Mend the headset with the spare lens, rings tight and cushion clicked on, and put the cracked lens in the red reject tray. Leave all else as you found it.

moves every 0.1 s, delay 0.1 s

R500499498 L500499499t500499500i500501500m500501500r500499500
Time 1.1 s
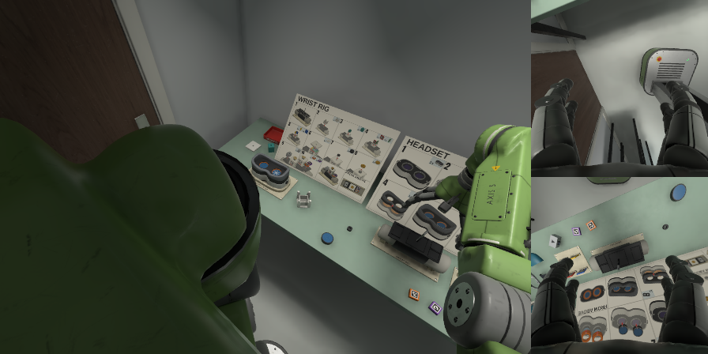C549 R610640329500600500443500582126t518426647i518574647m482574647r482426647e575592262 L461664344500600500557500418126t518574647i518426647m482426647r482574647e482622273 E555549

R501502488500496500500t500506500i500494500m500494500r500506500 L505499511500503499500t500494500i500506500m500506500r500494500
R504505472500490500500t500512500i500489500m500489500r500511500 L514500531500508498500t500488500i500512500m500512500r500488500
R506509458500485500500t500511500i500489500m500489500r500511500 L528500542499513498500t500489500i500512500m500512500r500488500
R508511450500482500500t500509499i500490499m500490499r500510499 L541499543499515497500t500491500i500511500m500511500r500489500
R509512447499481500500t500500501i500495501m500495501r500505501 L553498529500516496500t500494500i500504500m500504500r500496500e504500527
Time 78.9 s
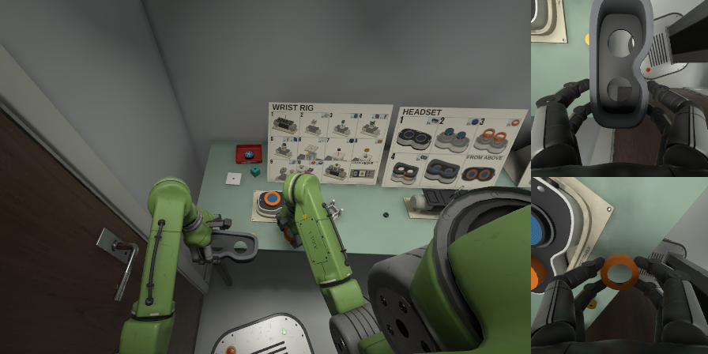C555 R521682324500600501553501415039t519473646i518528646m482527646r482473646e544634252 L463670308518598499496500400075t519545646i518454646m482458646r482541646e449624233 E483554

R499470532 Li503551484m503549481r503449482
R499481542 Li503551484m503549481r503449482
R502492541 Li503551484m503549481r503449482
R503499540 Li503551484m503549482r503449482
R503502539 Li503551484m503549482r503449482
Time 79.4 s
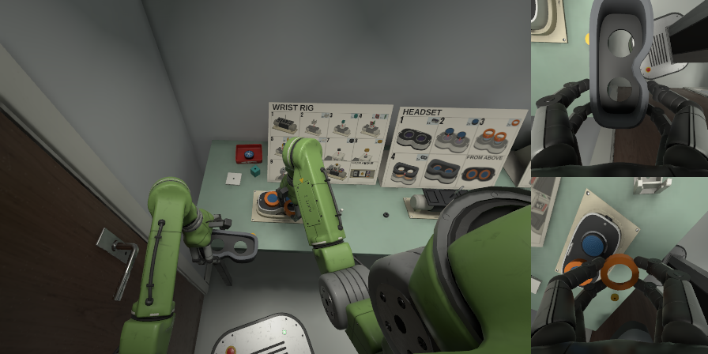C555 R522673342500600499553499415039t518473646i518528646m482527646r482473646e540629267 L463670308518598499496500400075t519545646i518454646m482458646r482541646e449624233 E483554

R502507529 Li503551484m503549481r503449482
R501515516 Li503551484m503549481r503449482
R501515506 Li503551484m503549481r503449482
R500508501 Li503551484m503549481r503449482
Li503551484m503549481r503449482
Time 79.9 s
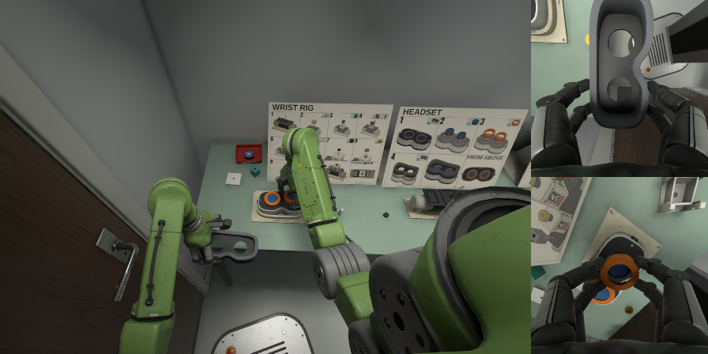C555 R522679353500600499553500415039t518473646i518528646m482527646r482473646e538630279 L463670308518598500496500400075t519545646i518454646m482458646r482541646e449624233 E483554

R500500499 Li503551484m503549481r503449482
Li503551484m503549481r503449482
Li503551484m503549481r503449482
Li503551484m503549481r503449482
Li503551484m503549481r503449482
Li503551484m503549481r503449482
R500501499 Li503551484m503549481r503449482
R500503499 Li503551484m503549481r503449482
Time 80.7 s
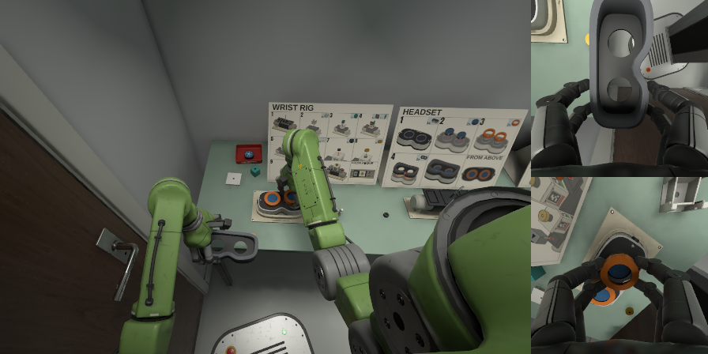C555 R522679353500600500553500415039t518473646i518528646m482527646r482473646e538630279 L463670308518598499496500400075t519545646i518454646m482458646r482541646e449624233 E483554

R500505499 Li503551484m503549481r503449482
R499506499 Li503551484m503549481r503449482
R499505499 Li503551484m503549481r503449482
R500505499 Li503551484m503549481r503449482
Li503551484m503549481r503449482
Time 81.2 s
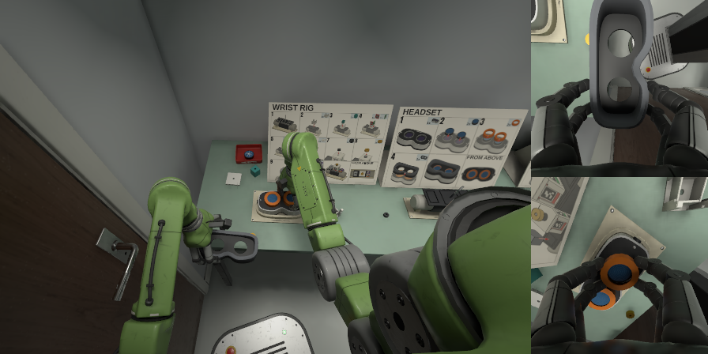C555 R522682353500600500553500415039t518473646i518528646m482527646r482473646e538631279 L463670308518598499496500400075t519545646i518454646m482458646r482541646e449624233 E483554

Li503551484m503549481r503449482
R500499499 Li503551484m503549481r503449482
Li503551484m503549481r503449482
Li503551484m503549481r503449482
R500500499500509500500 Li503551484m503549481r503449482
R500500499500521500500 Li503551484m503549481r503449482
R500500499500532500500 Li503551484m503549481r503449482
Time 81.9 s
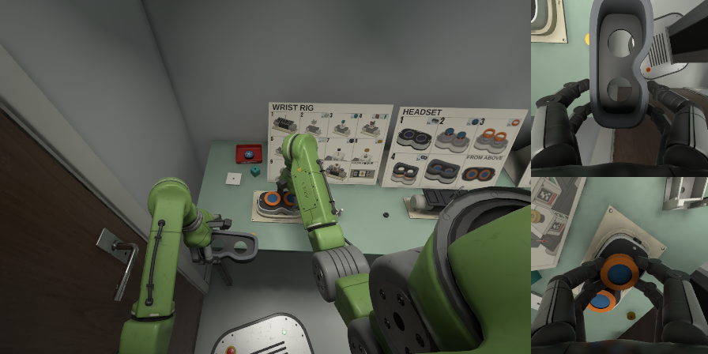C555 R522683353500600500545500411039t518473646i518528646m482527646r482473646e538632279 L463670308518598500496500400075t519545646i518454646m482458646r482541646e449624233 E483554

R500500499500541500500 Li503551484m503549481r503449482
R500500499500547500500 Li503551484m503549481r503449482
R500500499500548500500i501476492m501478493r501521493 Li504551484m503549481r503449482
R500500499500542500500 Li504551484m503549481r503449482
R500500499500533500500i501476492m501478493r501521493 Li504551484m503549481r503449482
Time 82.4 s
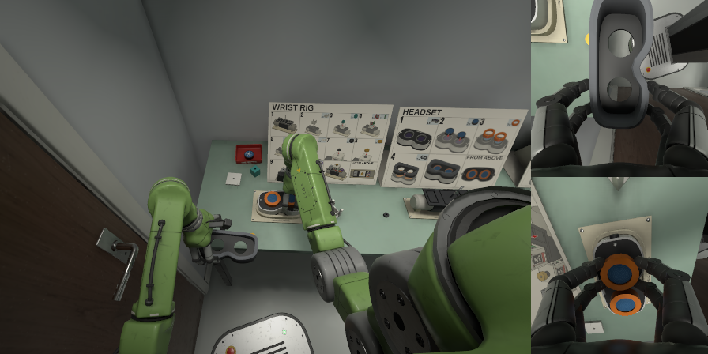C555 R522683353500600500475500403039t518473646i518528646m482527646r482473646e538635279 L463670308518598500496500400075t519545646i518454646m482458646r482541646e449624233 E483554

R500500499500521500500i501476492m501478493r501521493 Li504551484m503549481r503449482
Ri501477492m501478493r501521493 Li504551484m503549481r503449482
Ri501476492m501478493r501521493 Li504551484m503549481r503449482
Ri501476492m501478493r501521493 Li504551484m503549481r503449482
R500500499500500500500t500515495i501479493m501480494r501519494 Li504551484m503549481r503449482
Rt500507498i501490498m501491498r501509498 Li504551484m503549481r503449482
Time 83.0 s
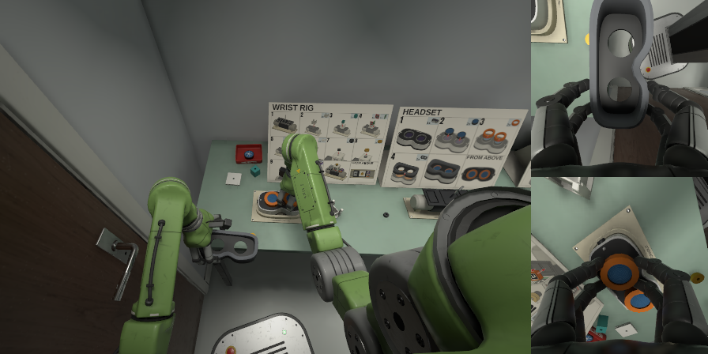C555 R522683353500600500445500417041t519472646i518528646m482528646r482472646e538636279 L463670308518598500496500400075t519545646i518454646m482458646r482541646e449624233 E483554

Rt500499500i500500501m500500501r500500501 Li504551484m503549481r503449482
Ri500501500m500501500r500499500 Li504551484m503549481r503449482
Rt500499500i500501500m500501500r500499500 Li504551484m503549481r503449482
Rt500499500i500502500m500502500r500498500 Li504551484m503549481r503449482
Rt500498500i500502500m500502500r500498500 Li504551484m503549481r503449482
Ri500502500m500502500 Li504551484m503549481r503449482
Li504551484m503549481r503449482
R500490499r500499500 Li504551484m503549481r503449482
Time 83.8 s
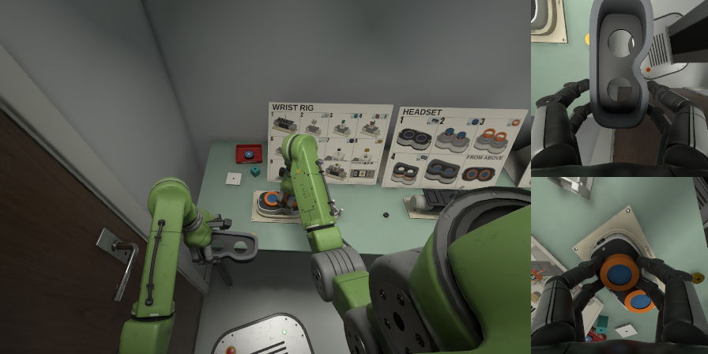C555 R522684353500600500445500417047t519469646i518532647m482531646r482469646e538636279 L463670308518598499496500400075t519545646i518454646m482458646r482541646e449624233 E483554

R500479499t500499500m500501500r500499500 Li504551484m503549481r503449482
R500481499 Li504551484m503549481r504449482
R499491499r500499500 Li504551484m503549481r504449482
R500498499r500499500 Lt499468493i504551484m503549481r504449482
Li504551484m503549481r504449482
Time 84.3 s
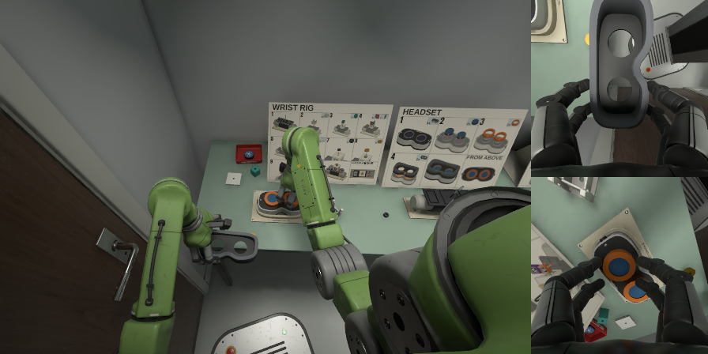C555 R522677353500600500445500417048t519468646i518532647m482532646r482468646e538633280 L463670308518598499496500400075t518545646i518454646m482458646r482541646e449624233 E483554

Li504551484m503549481r504449482
Li504551484m503549481r504449482
R500499499500496500500t500503500i500496500m500496500r500504500 Li504551484m503549481r504449482
R500499499500486500500t500509500i500491500m500491500r500509500 Li504551484m503549481r503449482
R500500499500473500500t500511500i500488500m500488500r500512500 Li504551484m503549481r503449482
R500500499500462500500t500511500i500488500m500488500r500512500 Li504551484m503549481r503449482
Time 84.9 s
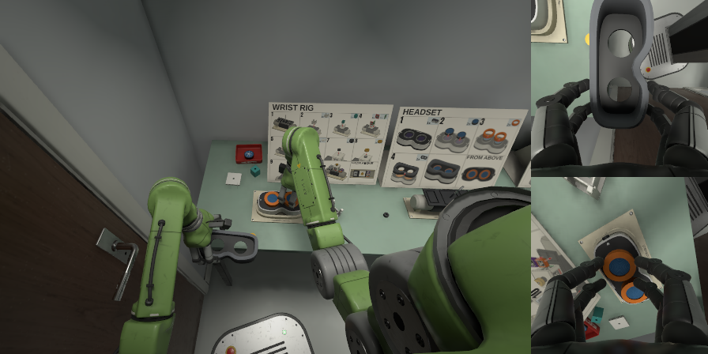C555 R522677353500600500464500407033t519475646i518525647m482525646r482475647e538633280 L463670308518598499496500400075t518545646i518454646m482458646r482541646e449624233 E483554

R500499500500455500500t500501500i500497500m500497500r500503500 Li504551484m503549481r503449482
R500499499500452500500t500506498i500490497m500491497r500510497 Li503551484m503549481r503449482
R500499499500451500500t500502500i500497500m500497500r500503500 Li503551484m503549481r503449482
R500499499500451500500t500504501 Li503551484m503549481r503449482
R500500499500452500500t500502501 Li503551484m503549481r503449482
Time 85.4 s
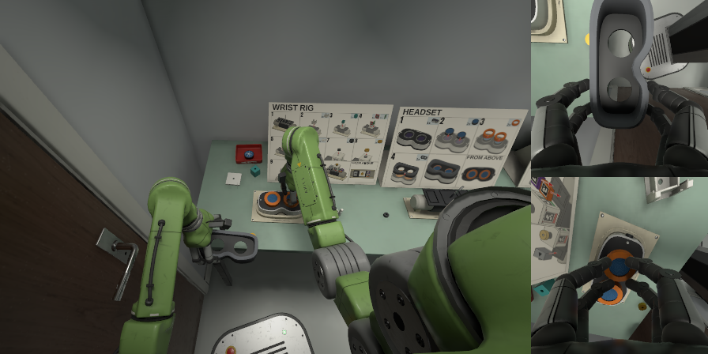C555 R522677353500600500550499413018t519482646i518516646m482516646r482484646e538629279 L463670308518598499496500400075t518545646i518454646m482458646r482541646e449624233 E483554

R500499499500452501500t500505498i500492497m500492497r500508497 Li503551484m503549481r503449482
R500499499500452501500t500501500i500499500m500500501r500500501 Li503551484m503549481r503449482
R500500499501452500500m500501501r500499501 Li503551484m503549481r503449482
R500500499501451500500 Li503551484m503549481r503449482
R500499499500451500500 Li503551484m503549481r503449482
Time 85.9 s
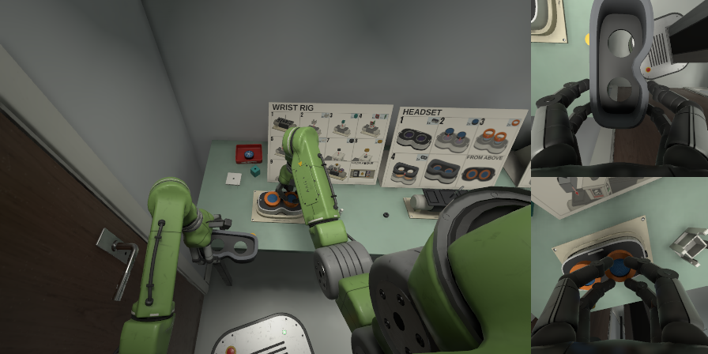C555 R522678353500600500599500486015t519484646i518515646m482516647r482484647e538626279 L463670308518598499496500400075t518545646i518454646m482458646r482541646e449624233 E483554

R500499499500454500500 Li503551484m503549481r503449482
R500499499500462500500i500501500 Li503551484m503549481r503449482
R500499499500472500500 Li503551484m503549481r503449482
R500499499500485500500 Li503551484m503549481r503449482
Li503551484m503549481r503449482
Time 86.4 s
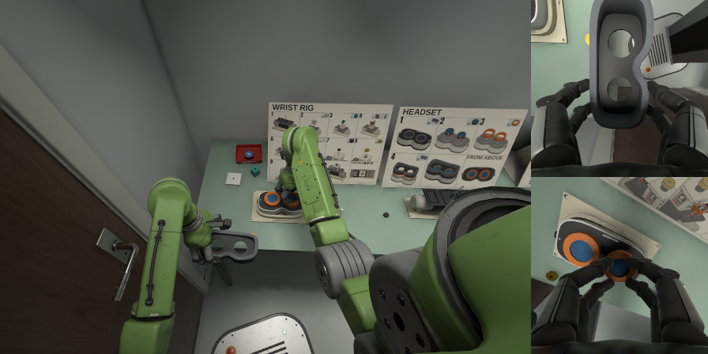C555 R522677353500600500589500545016t519484647i518516646m482516647r482484647e538623279 L463670308518598499496500400075t518545646i518454646m482458646r482541646e449624233 E483554

Li503551484m503549481r503449482
Li503551484m503549481r503449482
R500501499 Li503551484m503549481r503449482
R500508499 Li503551484m503549481r503449482
R500512499501504500500 Li503551484m503549481r503449482
R500509499501516500500 Li503551484m503549481r503449482
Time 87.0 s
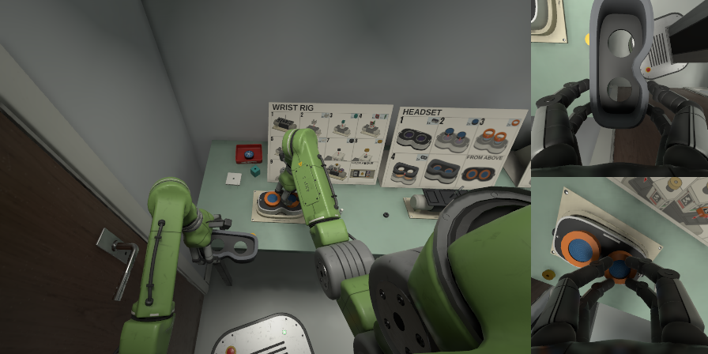C555 R522679354500600500590500544016t519484646i518516646m482516646r482484646e538624279 L463670308518598500496500400075t518545646i518454646m482458646r482541646e449624233 E483554

R501508499500529500500 Li503551484m503549481r503450482
R501506499499541500500 Li503551484m503549481r503449482
R501505499499548500500 Li503551484m503549481r503449482
R501504498500552500500 Li503551484m503549481r503449482
R501504498500553500500 Li503551484m503549481r503449482
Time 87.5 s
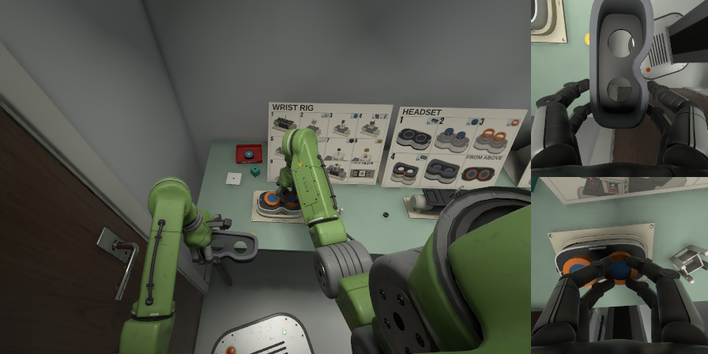C555 R522680354500600500598500480015t519484646i518516646m482516646r482485646e538626280 L463670308518598500496500400075t518545646i518454646m482458646r482541646e449624233 E483554

R500503498500552500500i500500501 Li503551484m503549481r503450482
R500503498500552500500t499499501r500498501 Li503551484m503549481r503450482
R500503498500552500500 Li503551484m503549481r503449482
R500504498500552500500m500499500 Li503551484m503549481r503449482
R499504498500552500500 Li503551484m503549481r503449482
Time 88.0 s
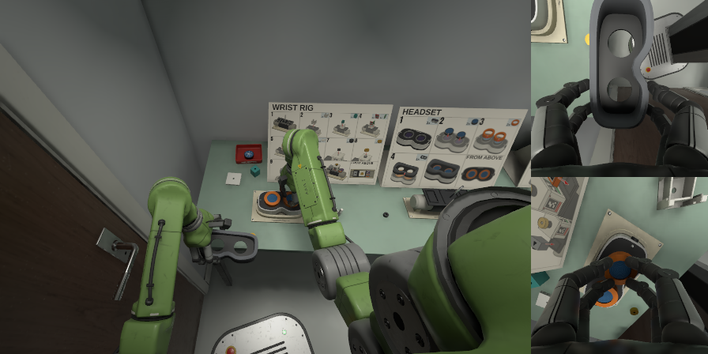C555 R522680354500600501530501404015t518484647i518516647m482517647r482484647e538631280 L463670308518598500496500400075t518545646i518454646m482458646r482541646e449624233 E483554

R499503498499553500500m500499500 Li503551484m503549481r503449482
R499503498499553500500t501500499 Li503551484m503549481r503450482
R500503498500553500500r500498500 Li503551484m503549481r503450482
R500504498500552500500i500502500 Li503551484m503549481r503449482
R500504498500552500500 Li503551484m503549481r503449482
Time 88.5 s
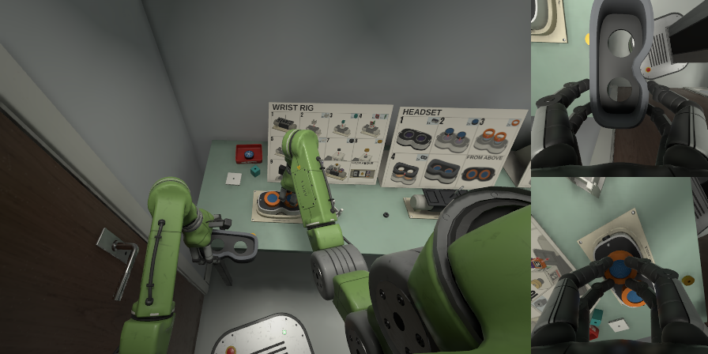C555 R522680354500600501445501416014t519484646i518514646m482516646r482484647e538634280 L463670308518598500496500400075t518545646i518454646m482458646r482541646e449624233 E483554

R500503498500552500500 Li503551484m503549481r503449482
R500503499499553501500i500503501 Li503551484m503549481r503449482
R500503499499553501500m500501501r500499501 Li503551484m503549481r503450482
R500503498500552500500t500499501r500498501 Li503551484m503549481r503450482
R500504498500552500500t500502499i500497499m500496499r500504499 Li503551484m503549481r503449482
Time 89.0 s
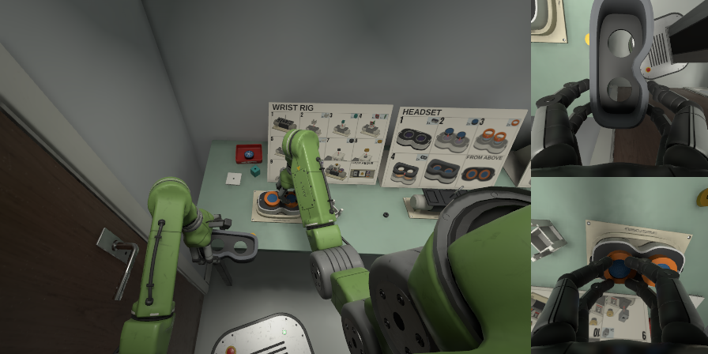C555 R522680354500600501400500499015t519484646i518515646m482515646r482484646e538637281 L463670308518598500496500400075t518545646i518454646m482458646r482541646e449624233 E483554

R500504498499550500500t500506498i500491497m500491497r500509497 Li503551484m503549481r503449482
R500503498499542500500t500508497i500489496m500489496r500512496 Li503551484m503549481r503449482
R500502499500531500500r500509497 Li503551484m503549481r503449482
R499501499500517501500t500496502i500507503m500508503r500494503 Li503551484m503549481r503450482
Ri500510504m500510503 Li503551484m503549481r503450482
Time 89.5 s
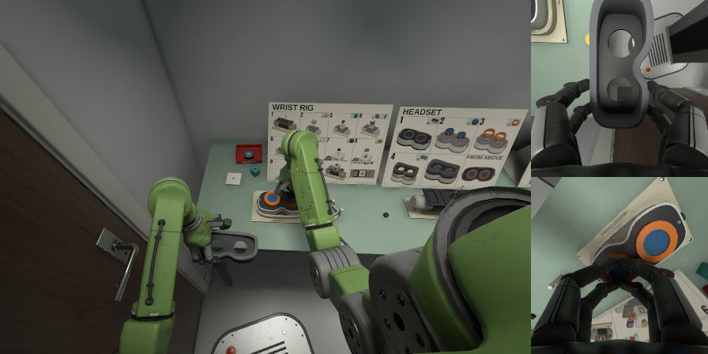C555 R522680354500600500425500566000t519490644i518505643m482506643r482493643e538639281 L463670308518598499496500400075t518545646i518454646m482458646r482541646e449624233 E483554

R500501498t500492504r500492503 Li503551484m503549481r503449482
Rt499493503i500506502m500507502r500493502 Li503551484m503549481r503449482
R501501498i500505502m500506502r500493502 Li503551484m503549481r503449482
R501496498t500493503i500505502r500493502 Li503551484m503549481r503450482
R501492498500496500500i500504501 Li503551484m503549481r503450482
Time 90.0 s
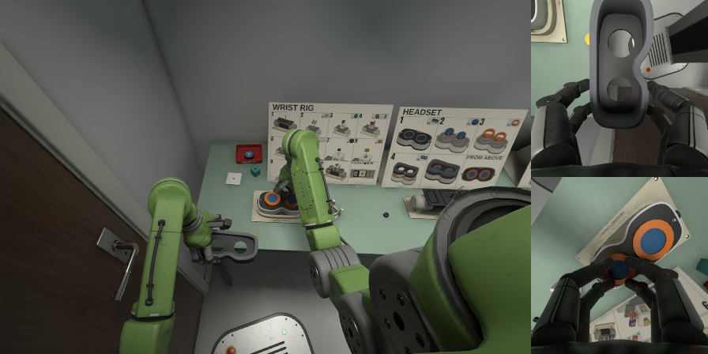C555 R522680354500600500427500568016t518484647i518515647m482516647r482484647e538639282 L463670308518598500496500400075t518545646i518454646m482458646r482541646e450624233 E483554

R501493499501484500500t500499500i500501500m500501500r500499500 Li503551484m503549481r503449482
R500497499500471499500t500503498i500499499m500498499r500502499 Li503551484m503549481r503449482
R500499498500460499500t500504498r500503499 Li503551484m503549481r503449482
R500499499500452500500 Li503551484m503549481r503450482
R500499499500449500500m500499500 Li503551484m503549481r503450482
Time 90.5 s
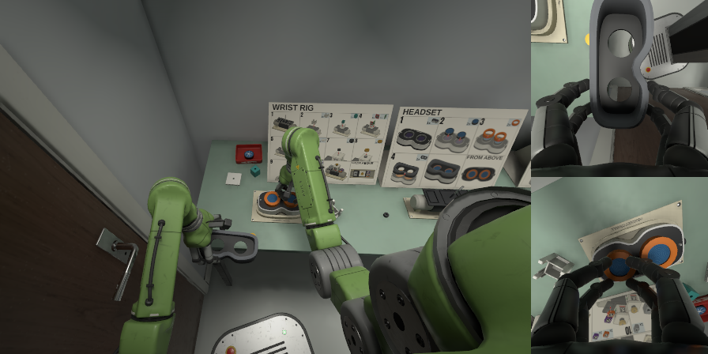C555 R522678353500600500403500525017t518483647i518517647m482517646r482483647e538637281 L463670308518598500496500400075t518545646i518454646m482458646r482541646e449624233 E483554

R500499499500448500500 Li503551484m503549481r503449482
R500500499500448500500 Li503551484m503549481r503449482
R500500499500449500500 Li503551484m503549481r503449482
R500499499500449500500 Li503551484m503549481r503450482
R500499499500449500500 Li503551484m502549481r503450482
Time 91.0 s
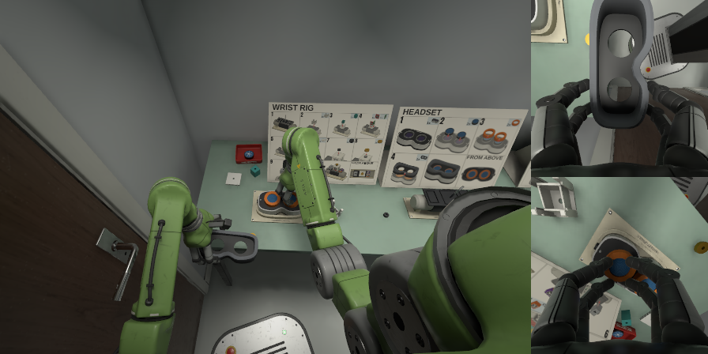C555 R522678353500600500432500427017t518484647i518516647m482516647r482484647e538634280 L463670308518598499496500400075t518545646i518454646m482458646r482541646e449624233 E483554

R500499499500448500500 Li503551484m502549481r503449482
R500500499500449500500 Li503551484m502549481r503449482
R500499499500449500500 Li503551484m502549481r502449482
R500499499500448500500 Li503551484m502549481r502450482
R500499499501448500500 Li503551484m502549481r502450482
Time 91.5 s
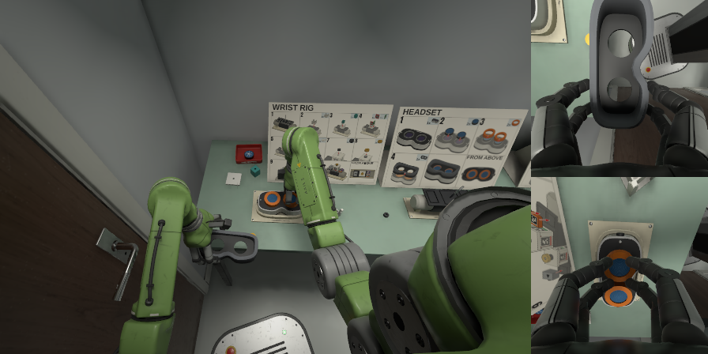C555 R522678353500600500512500401017t518484647i518516647m482516647r482484647e538631280 L463670308518598499496500400075t518545646i518454646m482458646r482541646e449624233 E483554

R500500499501449500500 Li502551484m502549481r502449482
R500499499500449500500 Li502551484m502549481r502449482
R500499498500448500500 Li502551484m502549481r502449482
R500499499500449500500 Li502551484m502549481r502450482
R500500499500449500500 Li502551484m502549481r502450482
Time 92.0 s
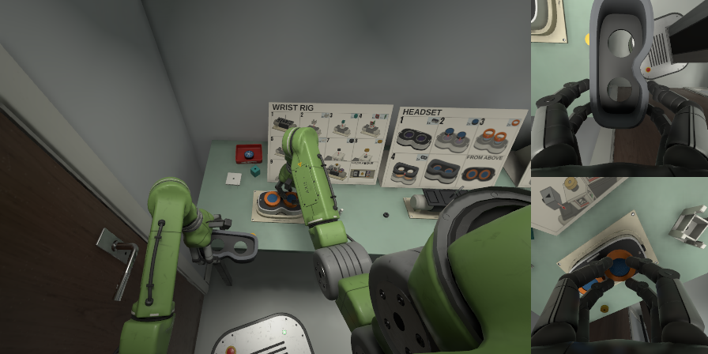C555 R522678353500600500593500463017t518484647i518516647m482516647r482484647e538626279 L463670308518598499496500400075t518545646i518454646m482458646r482541646e449624233 E483554

R500500499500448500500 Li502551484m502549481r502449482
R500499499500451500500 Li502551484m502549481r502449482
R500499499500459500500 Li502551484m502549481r502449482
R501499499500470500500 Li502551484m502549481r502450482
R500499499500484500500 Li502551484m502549481r502450482
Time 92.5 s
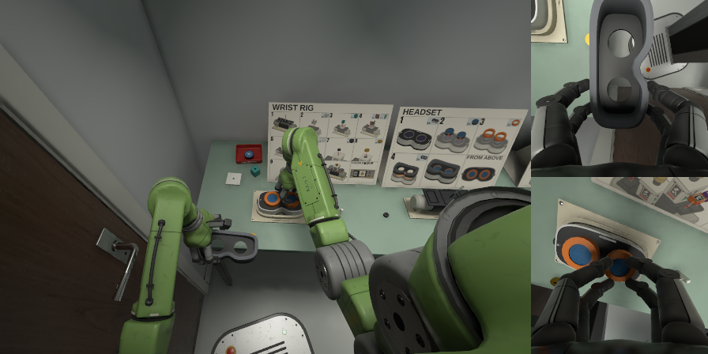C555 R522678353501600500592499538017t518484647i518516647m482516647r482484647e538623278 L463670308518598499496500400075t518545646i518454646m482458646r482541646e449624233 E483554

Li502551484m502549481r502449482
Li502551484m502549481r502449482
Li502551484m502549481r502449482
R501502499 Li502551484m502549481r502450482
R501508499 Li502551484m502549481r502450482
R501512499500504500500 Li502551484m502549481r502449482
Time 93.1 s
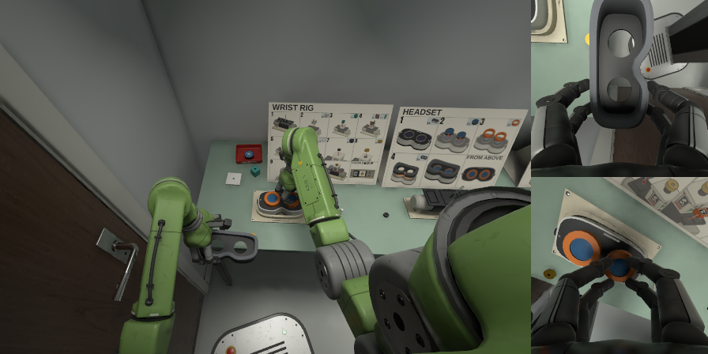C555 R522679353500600500589500546017t518484647i518516647m482516647r482484647e538624278 L463670308518598500496500400075t518545646i518454646m482458646r482541646e449624233 E483554

R500510499500516500500 Li502551484m502549481r502449482
R500508499500529500500 Li502551484m502549481r502449482
R500506499500540500500 Li502551484m502549481r502450482
R501505499499548500500 Li502551484m502549481r502450482
R501504499499552500500 Li502551484m502549481r502449482
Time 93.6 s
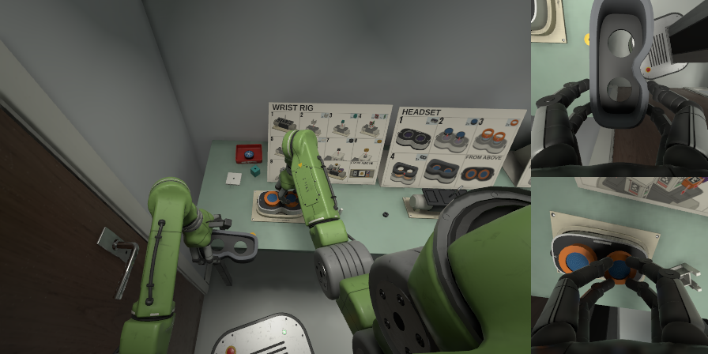C554 R522680354500600501600500509016t518484646i518516646m482516646r482484646e538626280 L463670309518598500496500400075t518545646i518454646m482458646r482541646e449624234 E483554

R500504499500553500500r500499501 Li502551484m502549481r502449482
R500503499500553500500i500500501r500499501 Li502551484m502549481r502449482
R500503499500552500500t501500501m500499501 Li502551484m502549481r502450482
R500503499500552500500 Li502551484m502549481r502450482
R500503499500552500500 Li502551484m502549481r502449482
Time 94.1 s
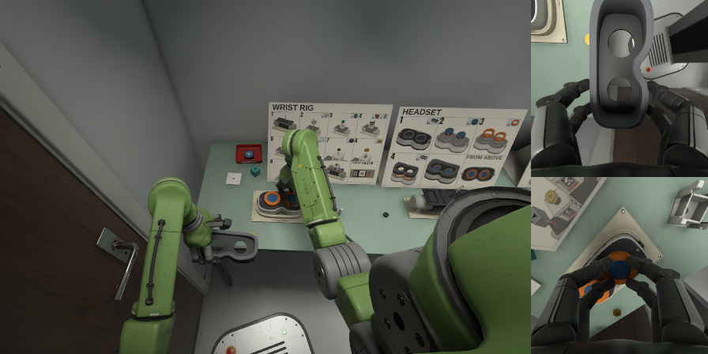C555 R522680354500600500556500417016t519484647i518516647m482517647r482485647e538630280 L463670308518598500496500400075t518545646i518454646m482458646r482541646e449624233 E483554

R500503499500552500500 Li502551484m502549481r502449482
R500504499500553500500i500499500 Li502551484m502549481r502449482
R500503499500553500500t500499500 Li502551484m502549481r502450482
R500503499500552500500m500498500 Li502551484m502549481r502450482
R500503499500552500500 Li502551484m502549481r502449482
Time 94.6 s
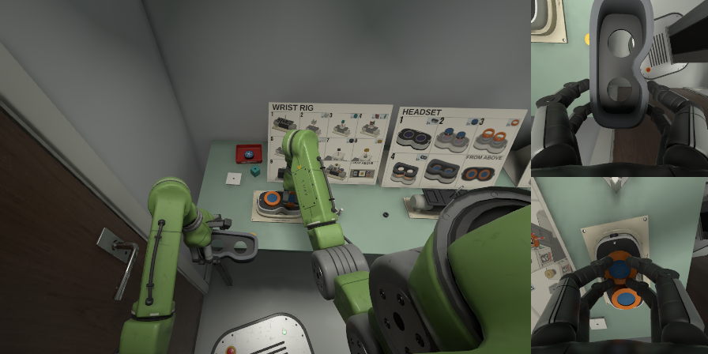C555 R522680354500600500462500407016t519484647i518516647m482516647r482484647e538634280 L463670308518598500496500400075t518545646i518454646m482458646r482541646e449624233 E483554

R500503499500552500500t499499500 Li502551484m502549481r502449482
R501503499500552500500 Li502551484m502549481r502449482
R501503499500553500500 Li502551484m502549481r502450482
R501503499499553500500 Li502551484m502549481r502450482
R500503499499552500500 Li502551484m502549481r502449482
